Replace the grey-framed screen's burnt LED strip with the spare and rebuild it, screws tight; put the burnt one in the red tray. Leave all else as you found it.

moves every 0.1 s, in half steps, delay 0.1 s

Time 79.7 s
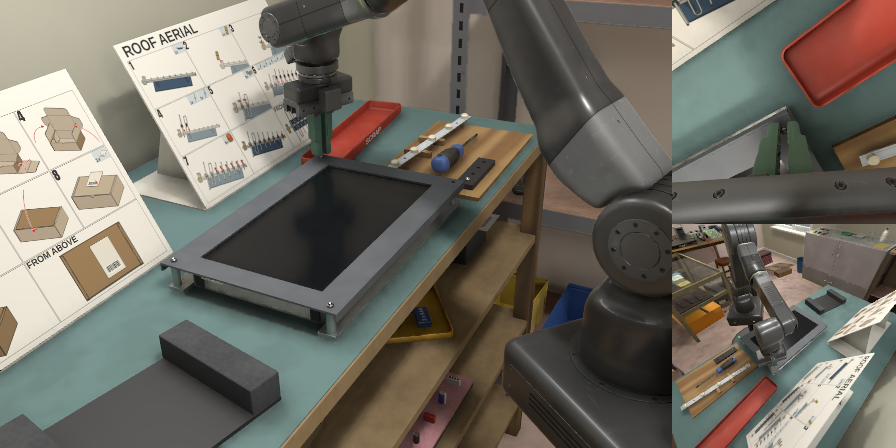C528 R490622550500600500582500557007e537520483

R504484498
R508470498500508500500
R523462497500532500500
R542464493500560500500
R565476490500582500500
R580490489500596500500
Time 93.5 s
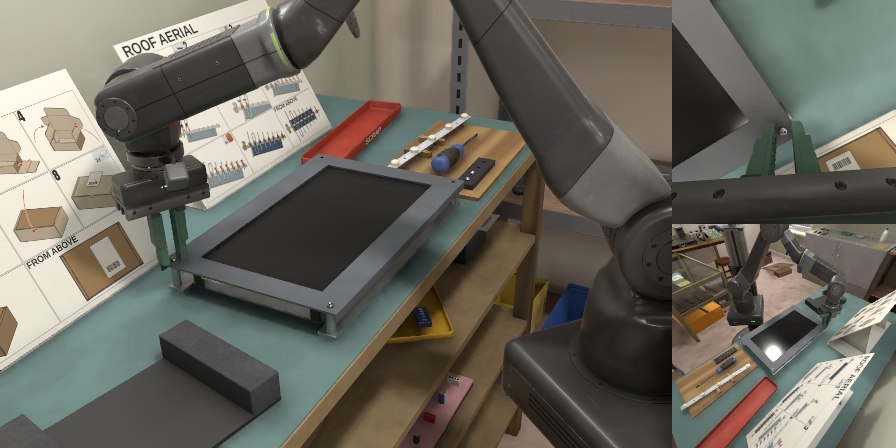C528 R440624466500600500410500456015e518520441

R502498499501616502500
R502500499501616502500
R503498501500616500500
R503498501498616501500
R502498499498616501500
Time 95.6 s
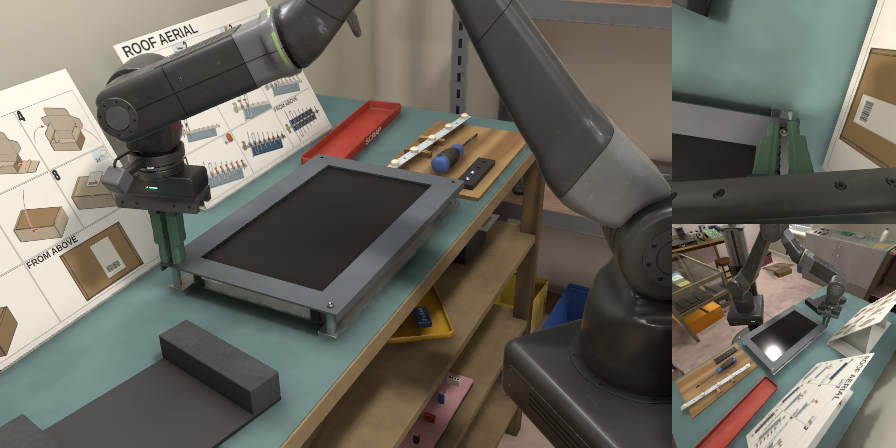C528 R441624465500600500401500515007e518520441

R500498500500384500500
R500498500501384502500
R500498500501384502500
R500498500501382502500
R500498500501382502500
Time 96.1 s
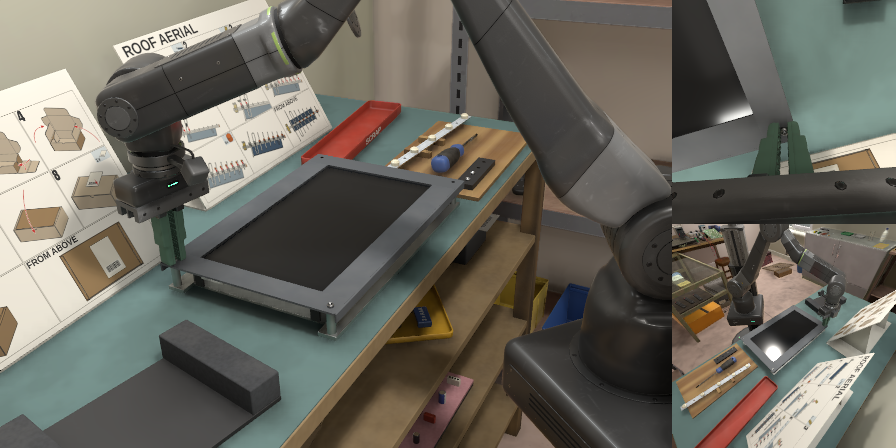C528 R441624465500600500441500419007e518520441

R500498500501384502500
R500498500501384502500
R500498500501384502500
R500498500500384500500
R500498500500384500500
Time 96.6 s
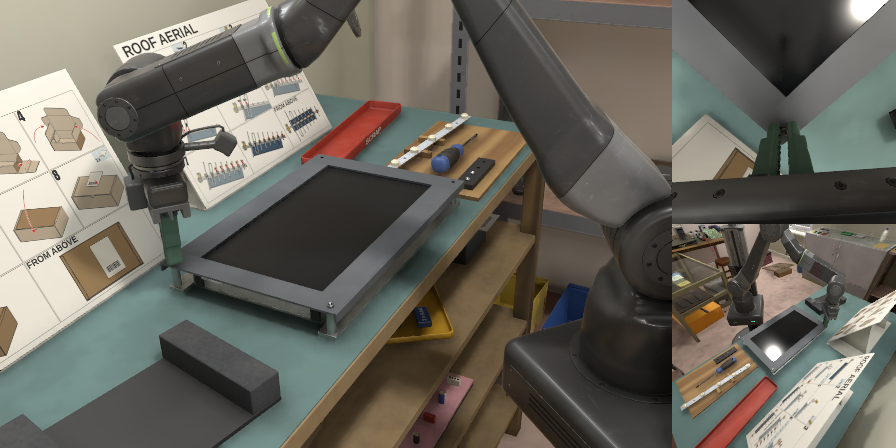C528 R441624466500600500545500411007e518520441

R500498500501384502500
R500498500501384502500
R502498499501384502500
R502498499500384500500
R502498499500384500500
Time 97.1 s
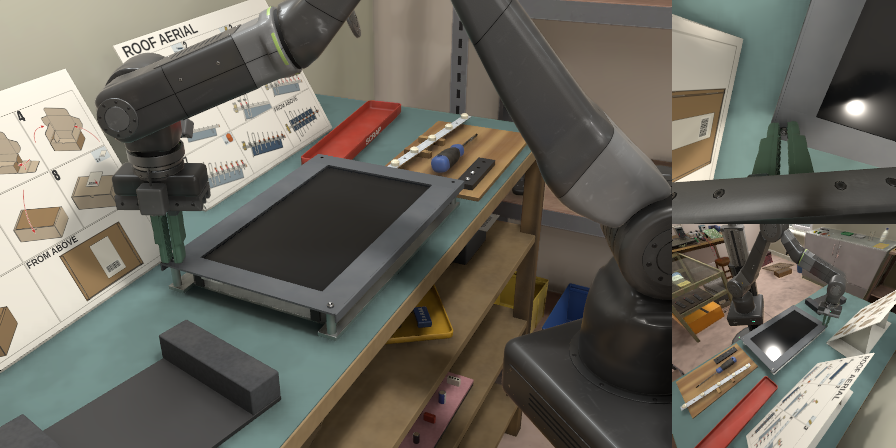C528 R441624466500600500600500498007e518520441

R502498499500384500500
R502498499500384500500
R502498499500388500500
R502498499500408500500
R502498499500434500510
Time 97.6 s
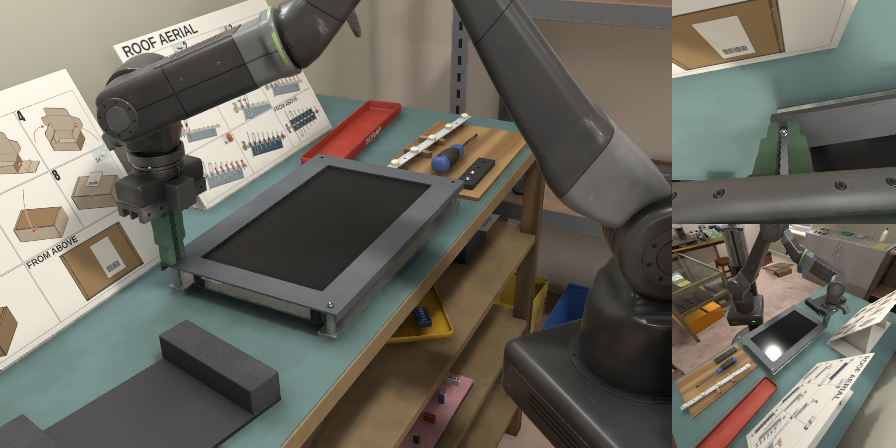C528 R441624466500600501551500586007e518520441

R502498499500464500508
hold
hold
hold
hold
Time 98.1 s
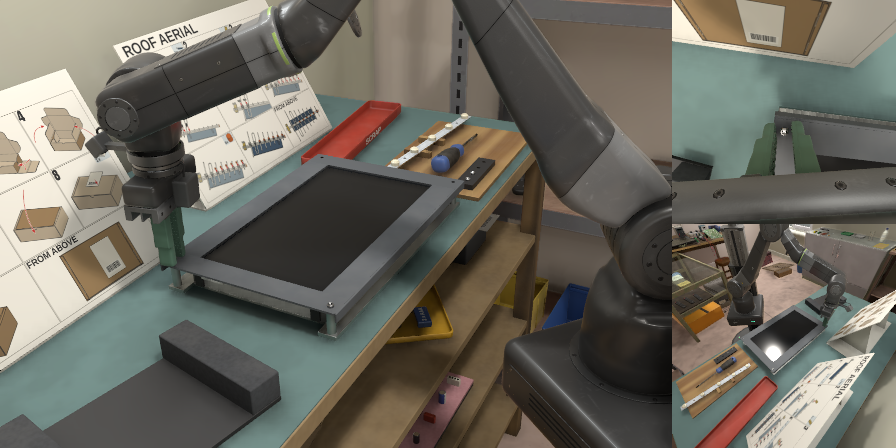C528 R441624465500600501530499595015e518520441

R503498501500508500500
R503498501500548500500
R503498501498590501500
R502500499498612501500
R502498499500616500500
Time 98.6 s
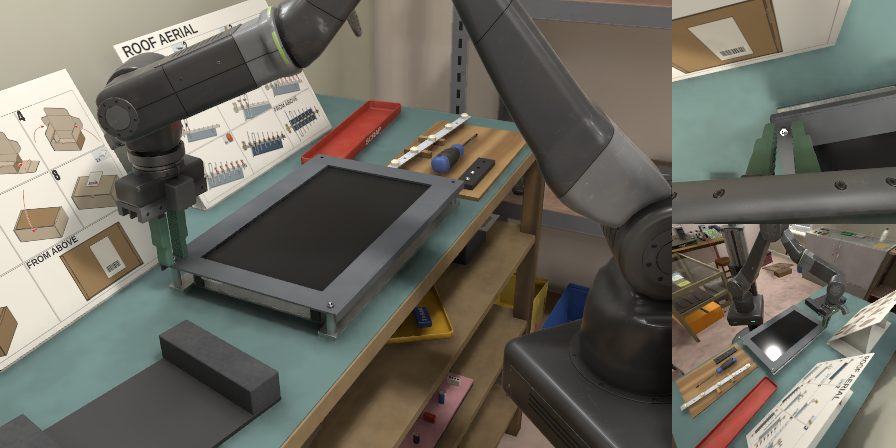C528 R441624466500600500561500580015e518520441

R502498499500616500500
R502498499500616500500
R503498501500616500500
R502498499500616500500
R502500499500616500500
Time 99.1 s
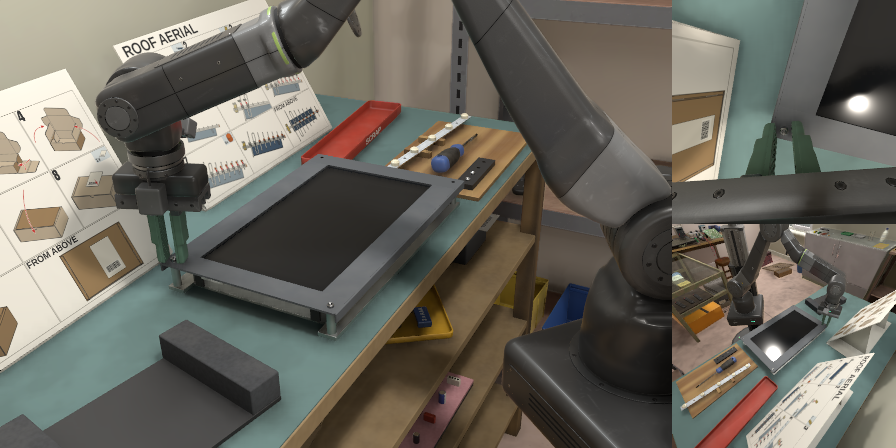C528 R441624466500600500596500472015e518520441

R502500499500616500500
R503498501500616500500
R503498501500616500500
R500498500500616500500
R500498500498616501500
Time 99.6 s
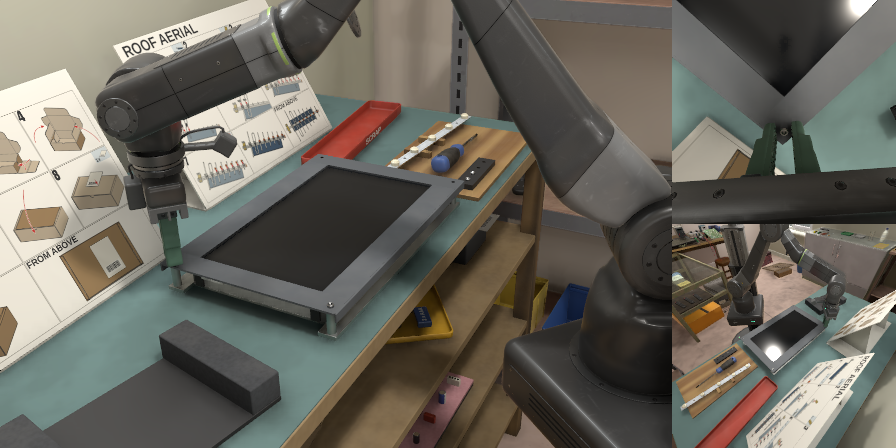C528 R441624466500600500531500405015e518520441

R502498499498618501500
R503498501500618500500
R502498499500616500500
R502498499500616500500
R502498499500616500500
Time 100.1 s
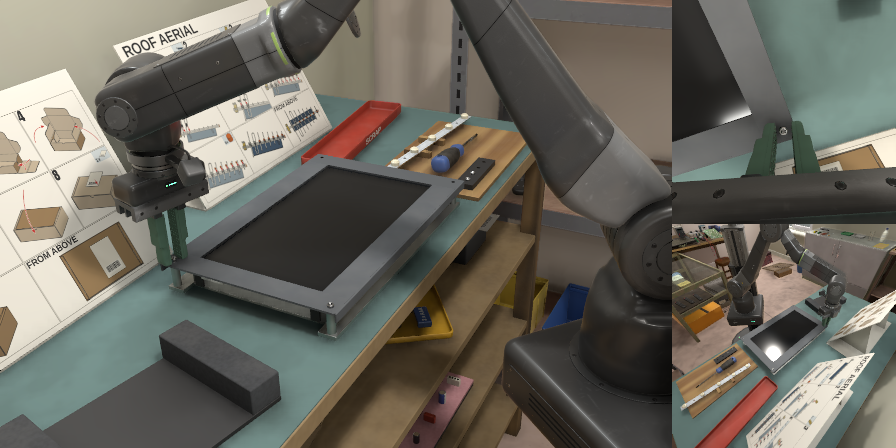C528 R440624466500600500429500429015e518520441

R503500501500616500500
R503500501500616500500
R502498499500616500500
R502498499501616502500
R502498499501616502500
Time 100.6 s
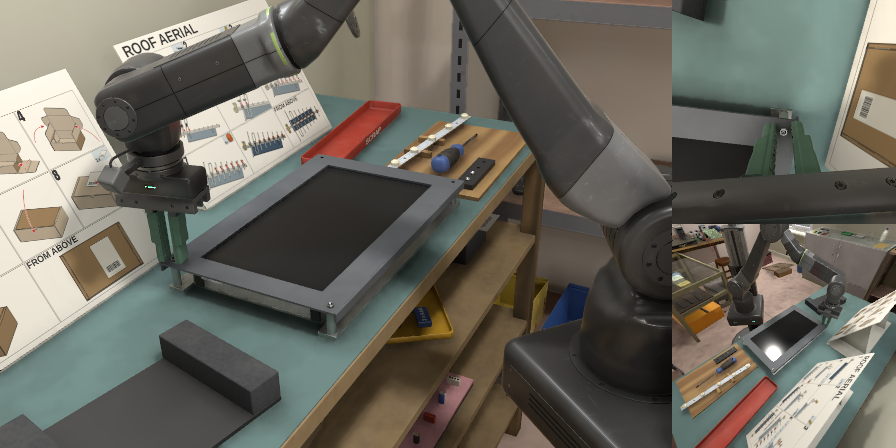C528 R441624466500600500409500541015e518520441

R503498501500616500500
R502498499500612500500
R502498499500592500500
R502498499500566500485
R503498501500536500500
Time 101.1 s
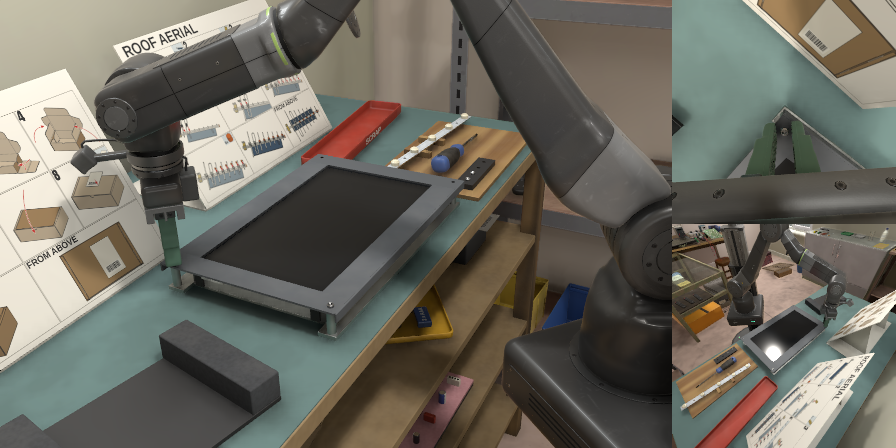C528 R441624465501600500481500598015e518520441

hold
hold
hold
hold
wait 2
R502498499501452502500
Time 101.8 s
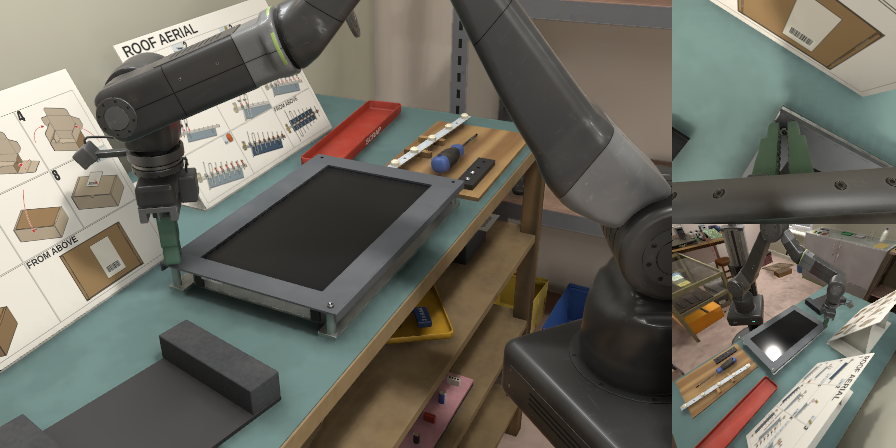C528 R441624466501600500491500600007e518520441

R502498499500404500500
R502498499500386500500
R502498499500384500500
R502498499500384500500
R502498499500384500500
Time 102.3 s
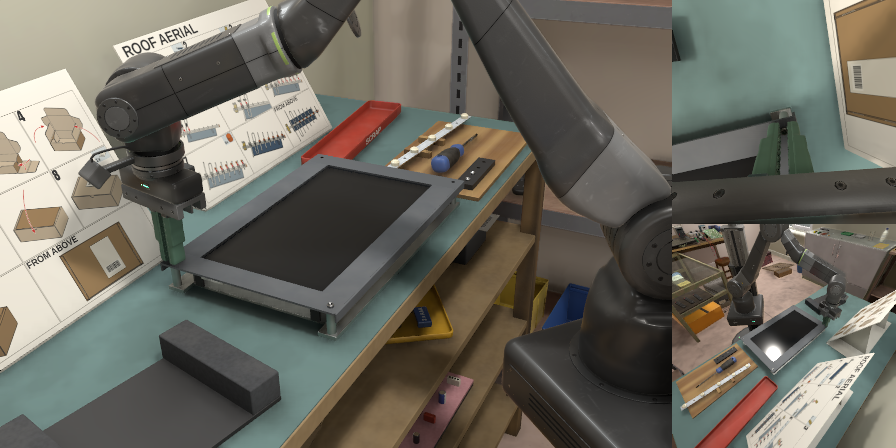C528 R441624466500600500417500555007e518520441

R502498499500384500500
R502498499500384500500
R502498499500384500500
R502498499500384500500
R500498500500384500500
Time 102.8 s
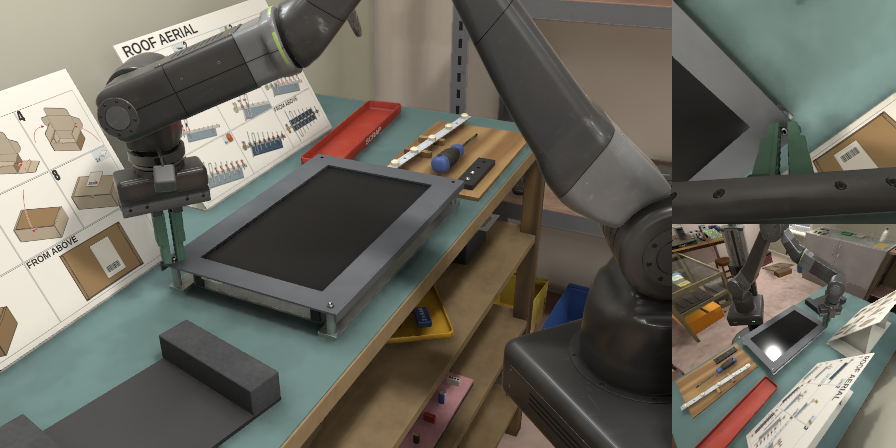C528 R441624466500600500412500452007e518520441

R500498500500382500500
R500498500500382500500
R500500500500384500500
R500500500500384500500
R500500500500384500500
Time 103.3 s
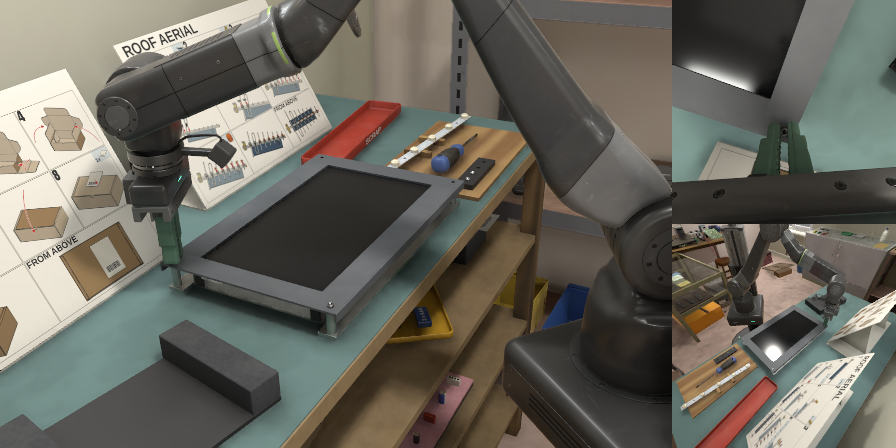C528 R441624466500600500503500400007e518520441

R500500500501384502500
R502500499501384502500
R502500499500384500500
R502500499500384500500
R502500499500384500500
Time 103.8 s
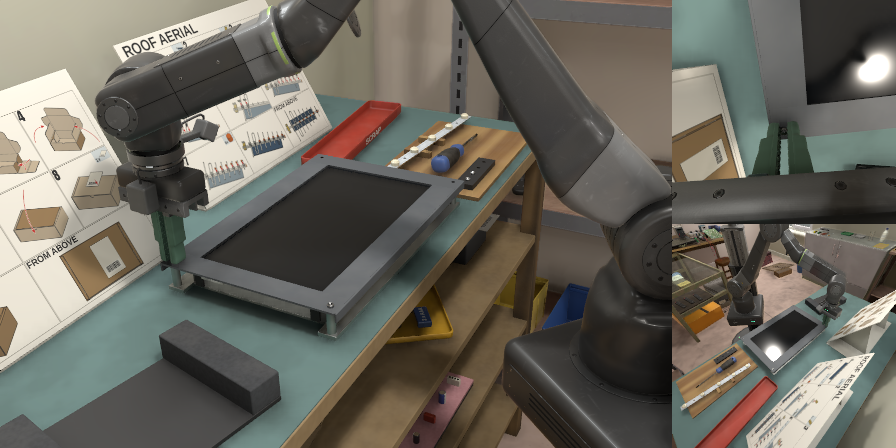C528 R441624466500600500585500447007e518520441

R502500499500384500500
R502500499500384500500
R502500499500384500500
R502500499500384500500
R502500499500388500500
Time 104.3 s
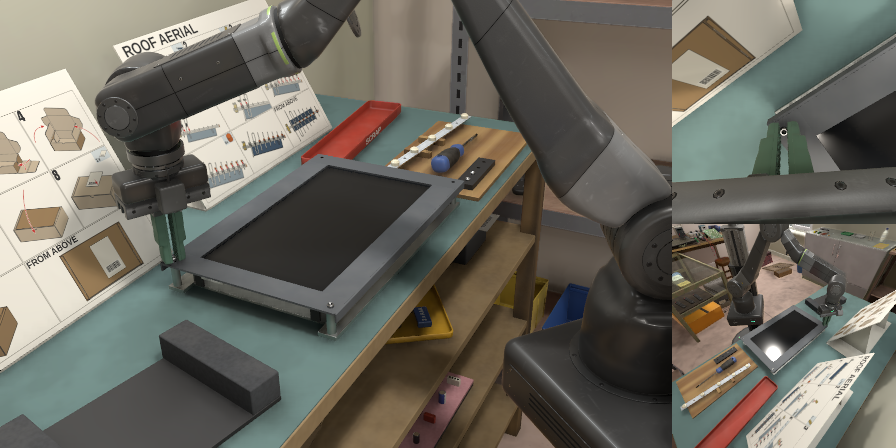C528 R441623466500600500580500560007e518520441

R502500499500408500500
R502500499500434500510
R502500499500464500508
hold
hold
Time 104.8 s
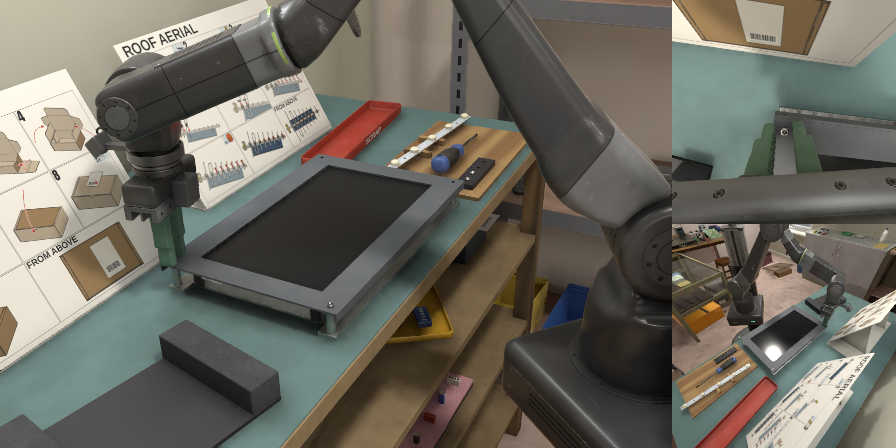C528 R441624465500600500529500596017e518520441

R503496501500508500500
R503496501498548501500
R501498502498592501500
R501498502500612500500
R502498499500616500500
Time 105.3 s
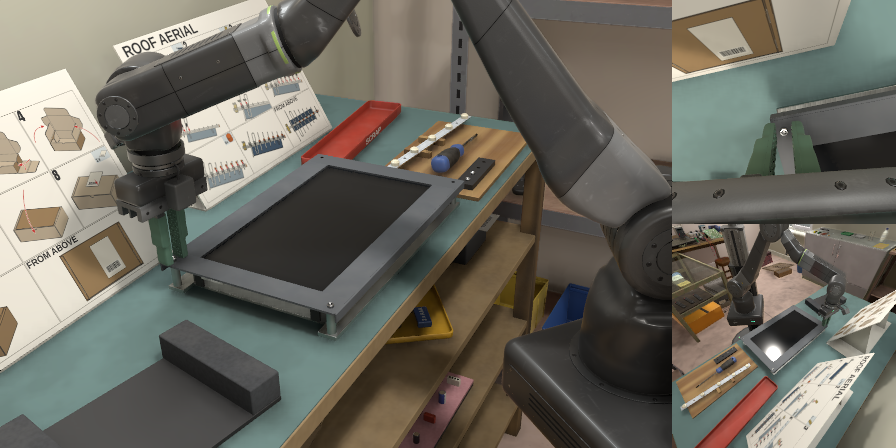C528 R441624466500600500569500572015e518520441

R502498499500616500500
R502498499500616500500
R502500499500616500500
R502500499500616500500
R502498499500616500500
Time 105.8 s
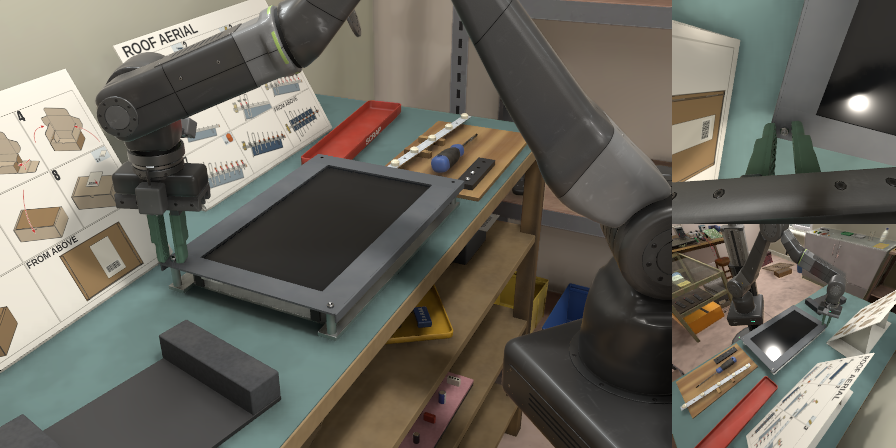C528 R441624466500600500599500483015e518520441

R503498501500616500500
R503498501500616500500
R502498499500616500500
R502498499500616500500
R502498499500616500500
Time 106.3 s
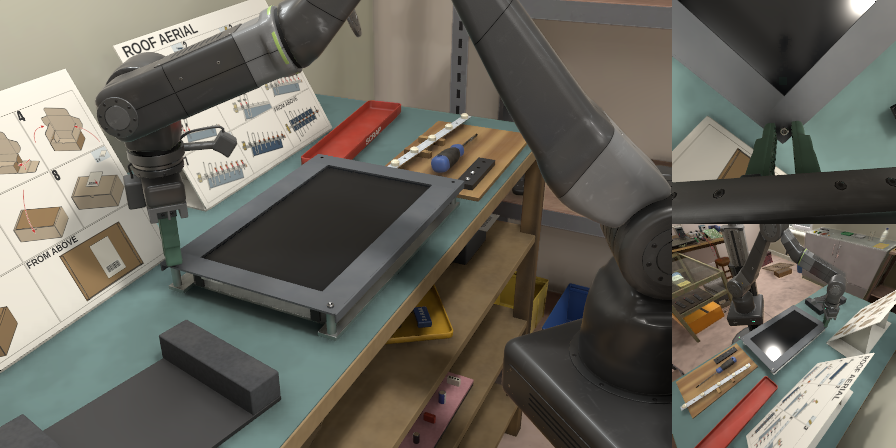C528 R441624465500600500520500402015e518520441

R503498501500618500500
R503498501498618501500
R502500499498616501500
R502500499500616500500
R502498499500616500500
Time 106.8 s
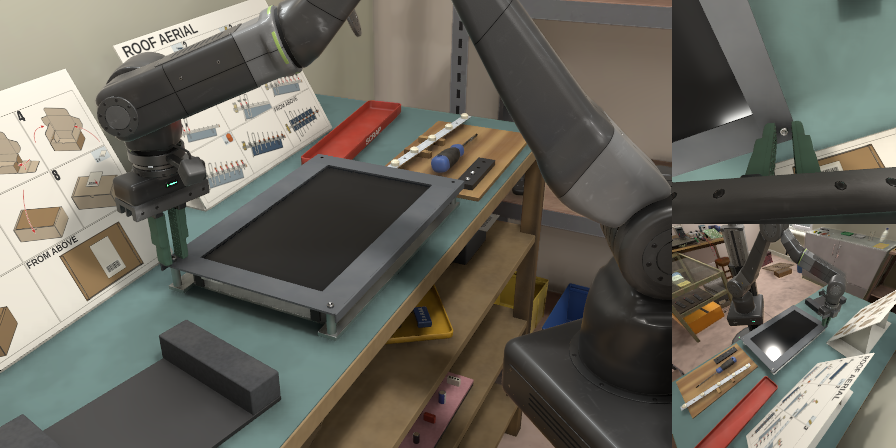C528 R441624466500600500422500438015e518520441

R502498499500616500500
R503498501500616500500
R503498501500616500500
R502498499500616500500
R502498499501616502500
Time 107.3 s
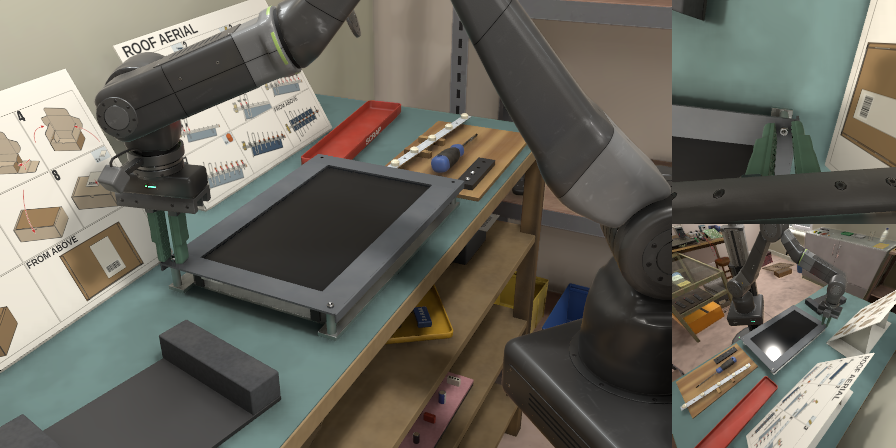C528 R441624466501600500405500530015e518520441

R502498499501616502500
R502498499500612500500
R502500499500592500500
R501500502500566500485
R503498501500536500500
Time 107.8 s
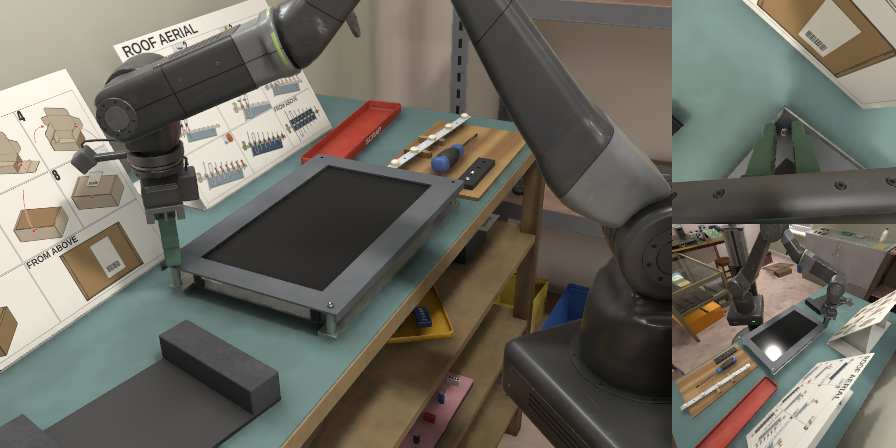C528 R441624465500600500481500598015e518520441

hold
hold
hold
hold
R502498499501452502500
R502498499500404500500
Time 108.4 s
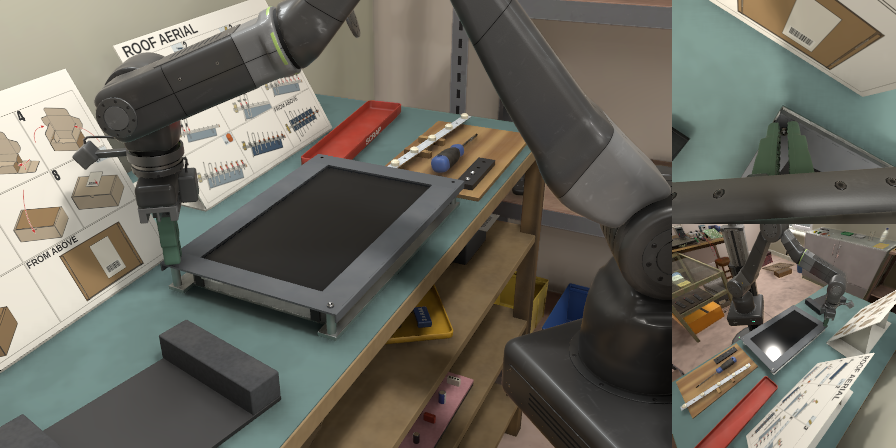C528 R441624466500600500487500599007e518520441

R502498499500386500500
R502498499500384500500
R502498499500384500500
R502498499500384500500
R502498499500384500500
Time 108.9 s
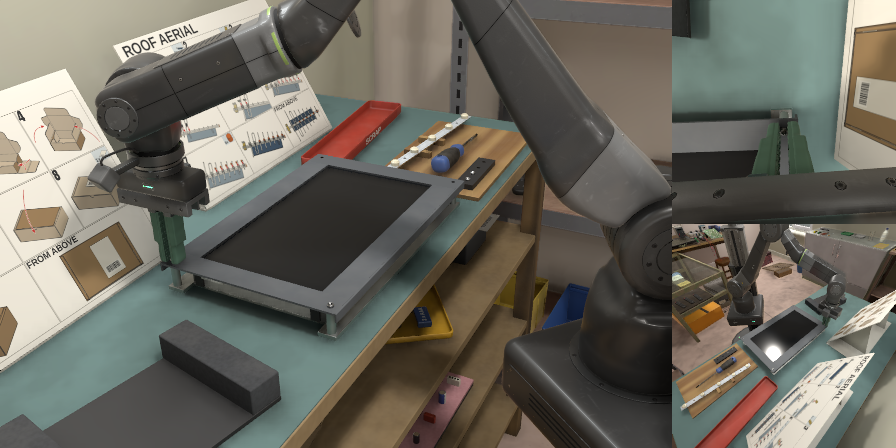C528 R441624466500600500411500546007e518520441

R502498499500384500500
R502498499500384500500
R502498499500382500500
R500498500500382500500
R500498500500384500500
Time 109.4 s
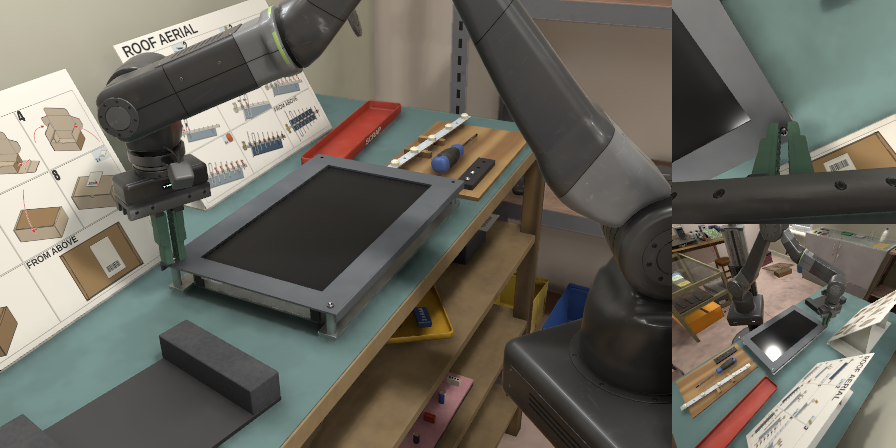C528 R441624466500600500418500442007e518520441

R500498500500384500500
R500498500500384500500
R500498500500384500500
R500498500500384500500
R502498499501384502500
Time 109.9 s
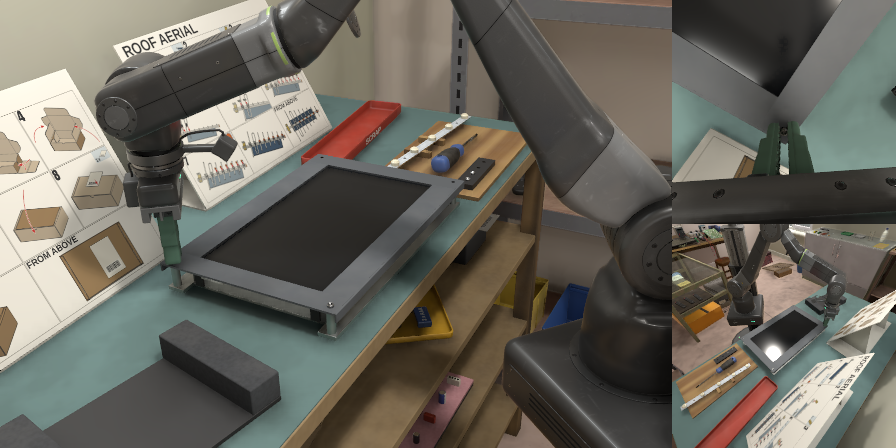C528 R441624466501600500524500403007e518520441

R502498499498384501500
R502498499500384500500
R502498499500384500500
R502498499500384500500
R502498499500384500500
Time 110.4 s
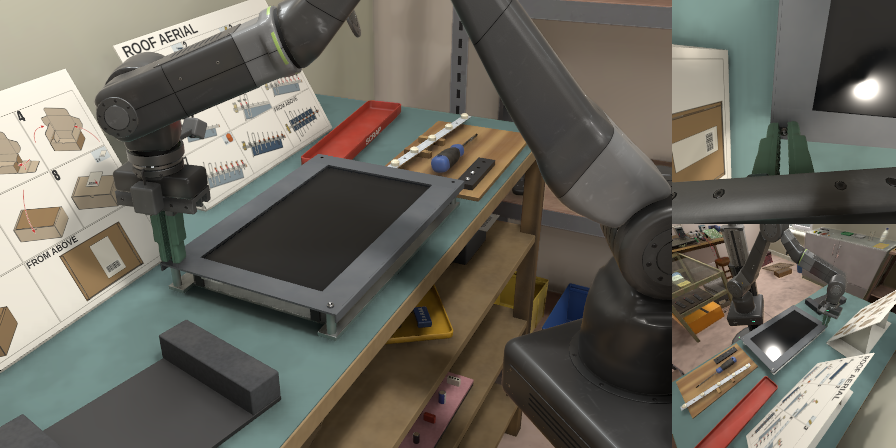C528 R441624466500600500597500477007e518520441

R502498499500384500500
R502498499500384500500
R502498499500382500500
R502498499500386500500
R502498499498408501500
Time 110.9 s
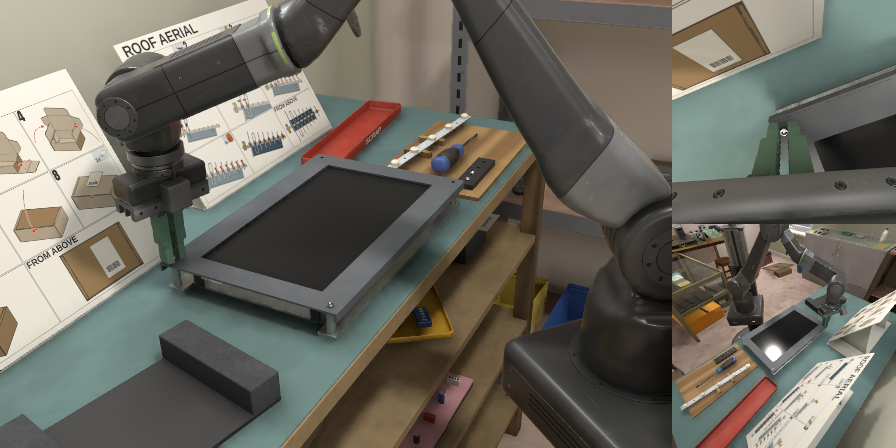C528 R441623466500600501565499576007e518520441

R502498499498434501510
R502498499500464500508
hold
hold
R502498499500510500500
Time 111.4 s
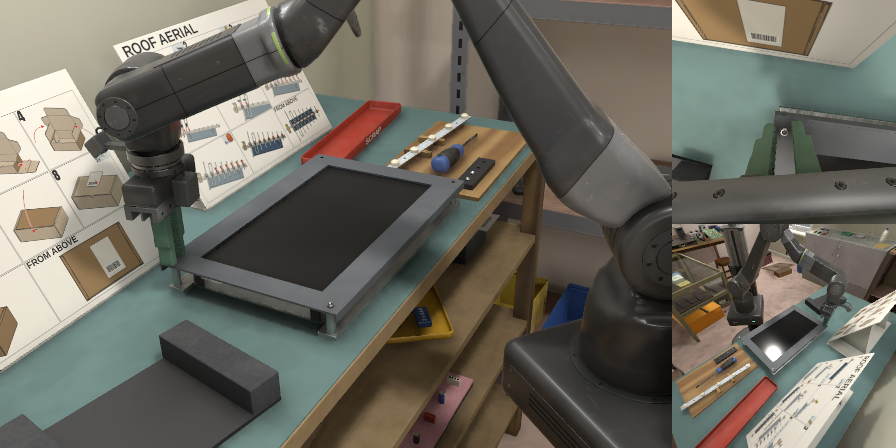C528 R441623466500600500529500596015e518520441

R503498501500550500500
R503498501498592501500
R503498501498612501500
R502498499500616500500
R502498499500616500500
